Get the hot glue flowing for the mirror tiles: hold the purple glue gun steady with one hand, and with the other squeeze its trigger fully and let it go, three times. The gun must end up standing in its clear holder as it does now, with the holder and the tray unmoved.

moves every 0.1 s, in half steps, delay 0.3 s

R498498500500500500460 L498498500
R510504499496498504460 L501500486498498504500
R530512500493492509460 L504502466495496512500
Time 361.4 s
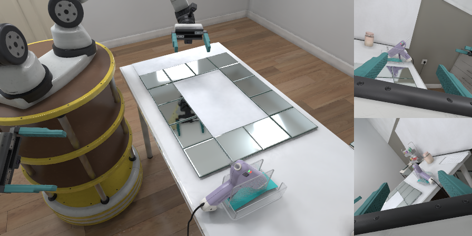C544 R432609326600507501498542409110e359517336 L512610448508507401401493491110e465527518

R556522498489488513460 L508504437493494521500
R578532497485486517466 L512504411494492524500
R588534494483484519500 L513504397492490527500
R590536494485486521500 L513506395492490527500
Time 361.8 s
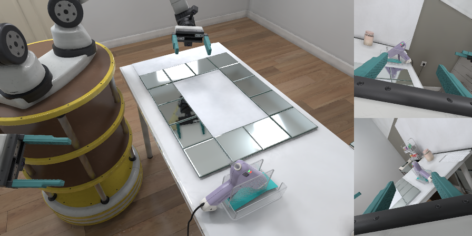C544 R436611326599512504500539408072e361516336 L513610442510505401402486489110e467528517

R588536494485486521500 L513506397492490527500
R588534494483486521500 L513506397492490527500
R588534494483486519500 L513506397492490527500
R588534494483486519500 L513506397492490527500
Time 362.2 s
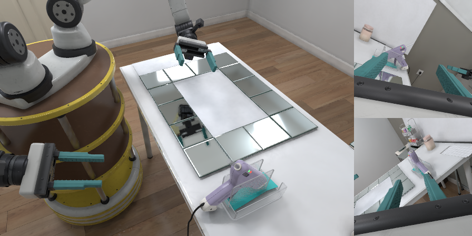C544 R456619324595527514506528404048e373517336 L516612419516502401407466485110e472531509

R588536494483484521500 L513506397492490527500
R588534492483484521500 L513506397492490527500
R588534492483486519500 L515506397492490527500
R588536494483486519500 L515506397492490527500
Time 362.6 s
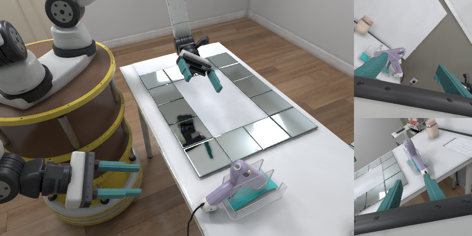C544 R477627322588543521515517403048e387519337 L520613396522499403418446482110e478536498

R584540496483486519500 L513506399492490525500
R582546500483486519500 L513506399492490525500
R571550505483486519500 L513504405492490527500
R555548510483486519500 L512504419492490527500
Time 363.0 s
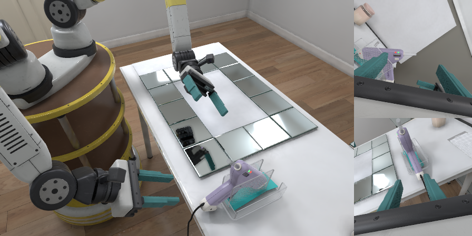C544 R497636321577558525525509404048e402525339 L523615372529498404432429481110e482543485

R537542511485488517500 L510502439492490525500
R525532510487490515500 L507502455493492521500
R513518507493494509500 L504500474497494512500
R502506506496498504500
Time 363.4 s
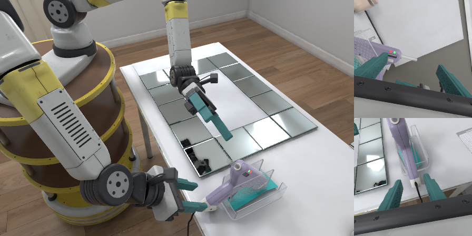C544 R512647322565572526535502407048e419534344 L526617352536499407449416482110e484551473

R498500502
L500498504
hold
hold
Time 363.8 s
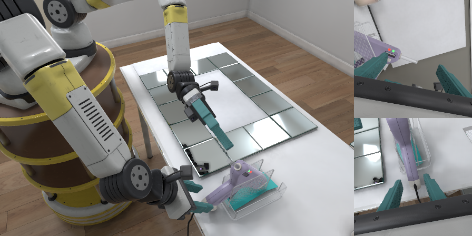C544 R514651323559577525539499408048e426537348 L527617347539500408457412482110e485553468

hold
R496496504 L498496504
hold
hold
hold
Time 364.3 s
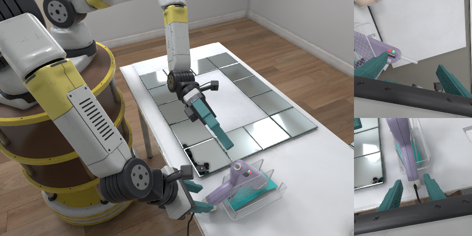C544 R514651323559577524539499408048e426537348 L527617347539500408457412482110e485553468

R510514505
R523530512
R531540516 L498498502
R533540516
R525532514
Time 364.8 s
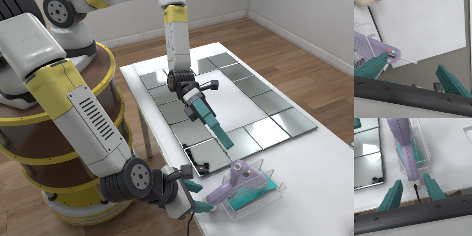C544 R515652323559577524539499408048e427538348 L527617347539500408457412482110e485553468

R515520509
R506508504
R500502502
hold
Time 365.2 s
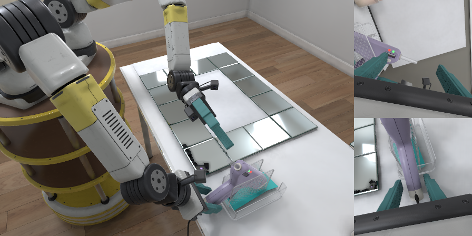C544 R522661326559577525539500408048e432546348 L527617347539500408457412482110e485553468

hold
R498498502500500500494
hold
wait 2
R498498500500500498494
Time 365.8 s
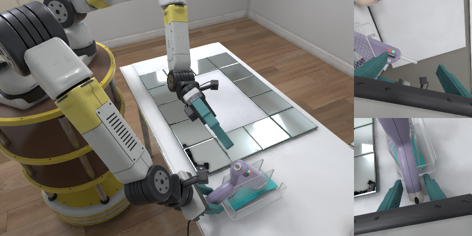C544 R523662326559577525539499408048e432547348 L527617347539500408457412482110e485553468

hold
R498498502500500500494
hold
R500498502500500500494
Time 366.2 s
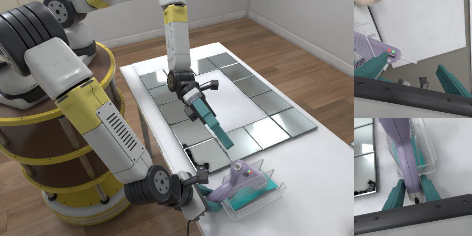C544 R523662326559577525539499408036e432547348 L527617347539500408457412482110e485553468

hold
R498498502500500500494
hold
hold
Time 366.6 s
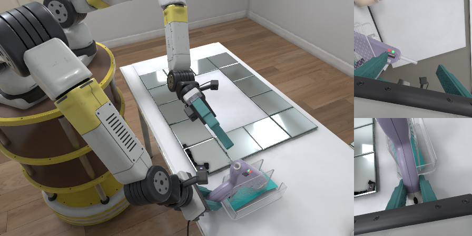C544 R523662326559577525539499408028e432547348 L527617347539500408457412482110e485553468

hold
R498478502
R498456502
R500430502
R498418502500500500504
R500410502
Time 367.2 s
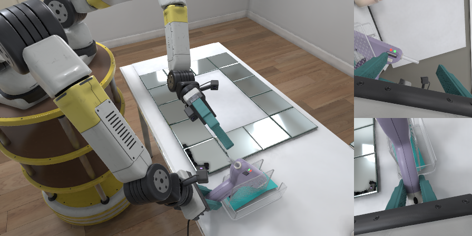C544 R523659326559577525539499408028e432546348 L527617347539500408457412482110e485553468

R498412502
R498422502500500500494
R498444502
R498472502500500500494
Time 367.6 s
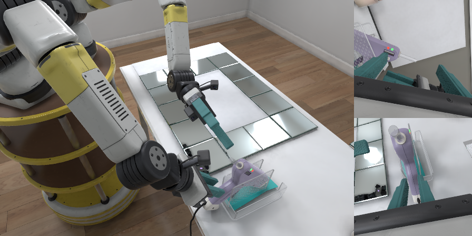C544 R523641326559577524539499408023e429535353 L527617347539499408457412482110e485553468

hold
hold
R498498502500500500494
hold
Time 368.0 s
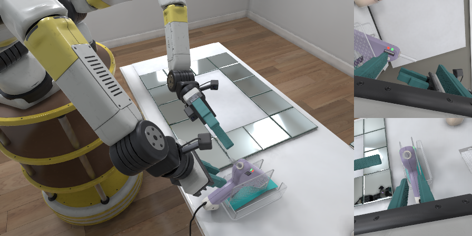C544 R523632326559577524539499408017e427528356 L527617347539499408457412482110e485553468

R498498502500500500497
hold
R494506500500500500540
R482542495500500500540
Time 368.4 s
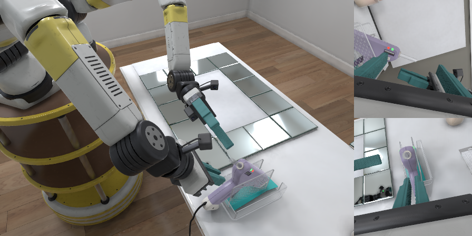C544 R523632326559577524539499408005e427528356 L527617347539500408457412482110e485553468

R469576490500502500540
R467584488500502500540
R471570490498500500532
R482538495
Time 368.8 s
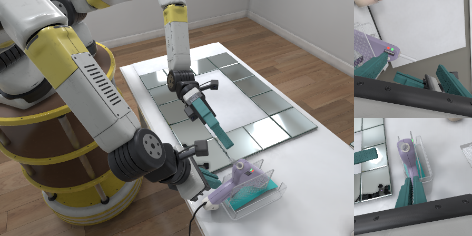C544 R520638325559577524539500408006e427530355 L527617347539500408457412482110e485553468

R492512501
hold
hold
hold
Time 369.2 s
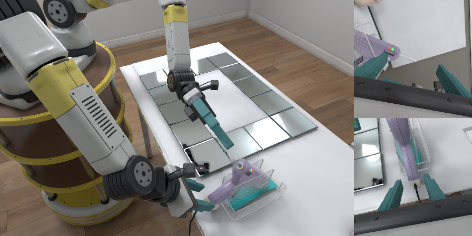C544 R515651323559577524538499408048e426537348 L527617347539500408457412482110e485553468

hold
R512512505
R525530510
R531542516502498500500
R533540516
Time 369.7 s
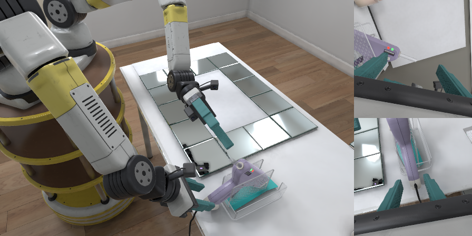C544 R516651323559577523538499408048e426537349 L527617347539500408457412482110e485553468

R525532512
R515520509
R506508504
R502500502
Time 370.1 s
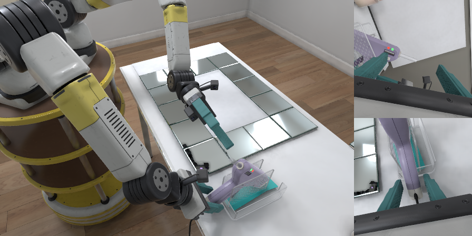C544 R523660326559577525539500408048e432545348 L527617347539500408457412482110e485553468

hold
hold
R498498502500500498494
hold
hold
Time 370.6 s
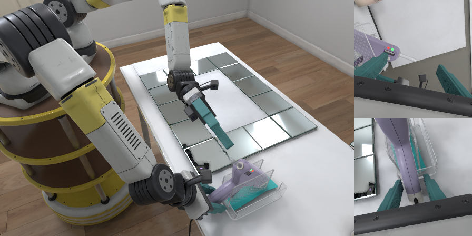C544 R525662327559577525539500408048e433548349 L527617347539500408457412482110e485553468

hold
hold
R498498500500500500494
hold
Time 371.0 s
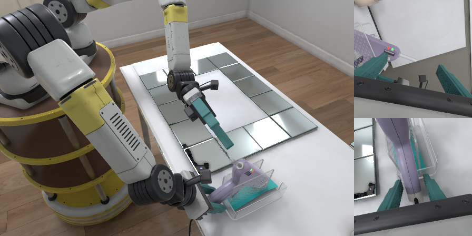C544 R525662327559576525539500408044e433548348 L527617347539500408457412482110e485553468

R498498502500500500494
hold
R498498502498500500494
hold
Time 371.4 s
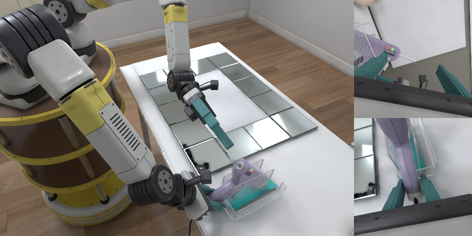C544 R525662327559577525539500408030e433548348 L527617347539500408457412482110e485553468

R498498502500500500500
hold
R498498500500500500494
hold
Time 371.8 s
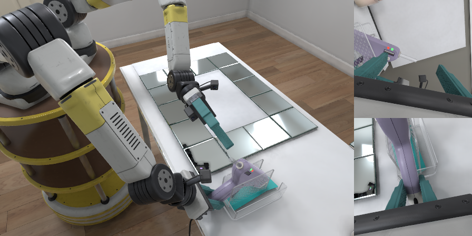C544 R525662327559577525539499408028e433548348 L527617347539500408457412482110e485553468

hold
R498478500
R496456500
R496430502
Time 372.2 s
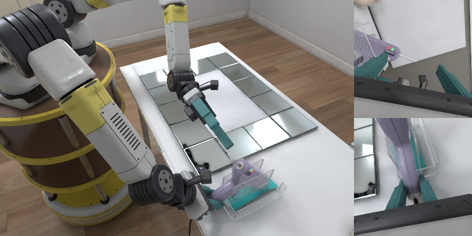C544 R525662327559577525539500408028e433548348 L527617347539500408457412482110e485553468

R496414502
R496406500
R496410500
R496420502
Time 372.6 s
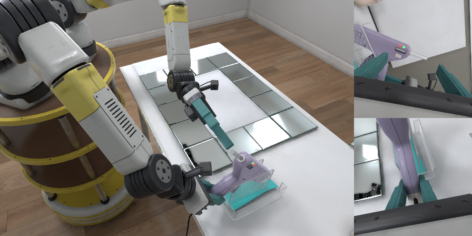C544 R524652327559577524539499408028e432542350 L527617347539499408457412482110e485553468

R496432500
R496448500
R498462502
R498478500
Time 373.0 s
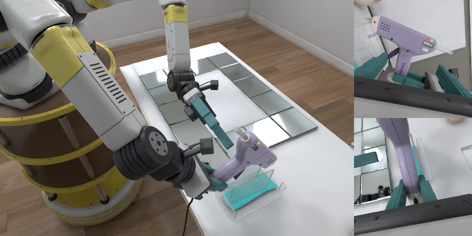C544 R523634326559577524539500408028e428530355 L527617347539499408457412482110e485553468

hold
hold
hold
hold
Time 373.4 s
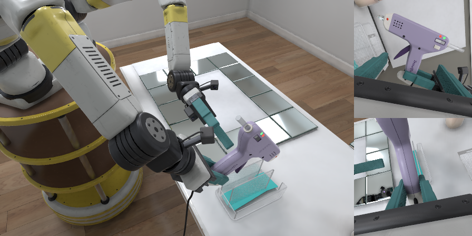C544 R523627326559577525539500408028e426526357 L527617347539500408457412482110e485553468

hold
hold
hold
hold
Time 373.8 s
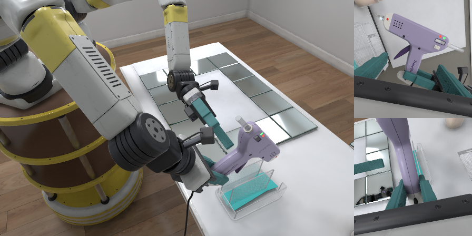C544 R523627326559577525539500408028e426526357 L527617347539500408457412482110e485553468

hold
hold
hold
hold
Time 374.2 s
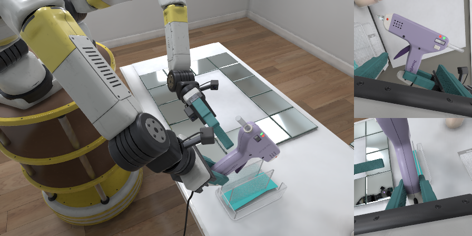C544 R523627326559577525539500408028e426526357 L527617347539500408457412482110e485553468

L510498475
L522498446
L527496426
L529496420
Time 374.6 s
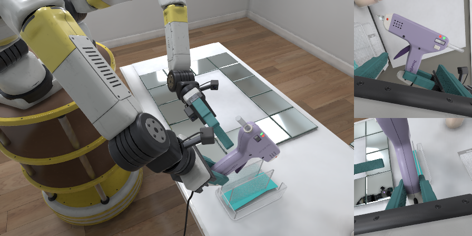C544 R523627326559577525539500408028e426526357 L527617347539500408457412482110e485553468

L522496434500498502500
L513496459
L507496481
hold
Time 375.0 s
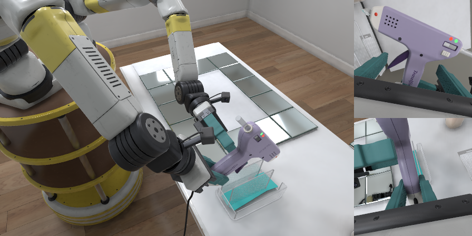C544 R523627326559577525539500408028e426526357 L534617330539499408457412482110e484559458

R498496504
hold
L496496500
L492496499
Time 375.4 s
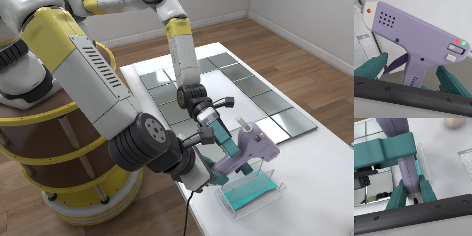C544 R523627326559577525539500408028e426526357 L535617326540500408457411482110e483561453

L488494499
R498496500 L486492499
R500496500500502496500 L484490495
L482488495
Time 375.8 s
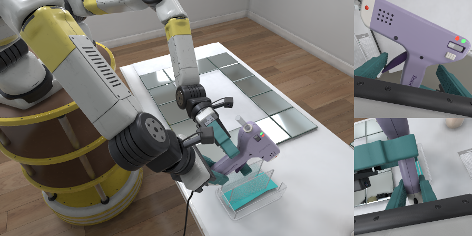C544 R523627326559577525539500408028e426526357 L534617326540500408457411482110e483561453

L480488495
R504500504 L478486496
L478484496
L479482493498502502500
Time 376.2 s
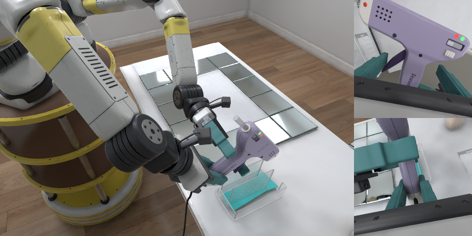C544 R522627326559576525539500408028e425526357 L533616325540500408457412481110e483560452

L479482493
L482482495
L482484497
L484486497
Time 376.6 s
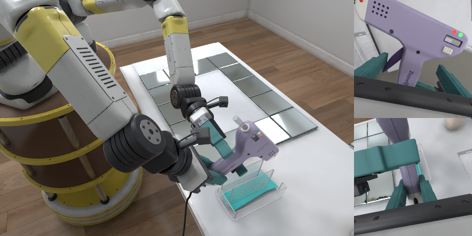C544 R522627326560576525539500408028e425525357 L531615324540500408456412481110e482559451

hold
hold
hold
hold
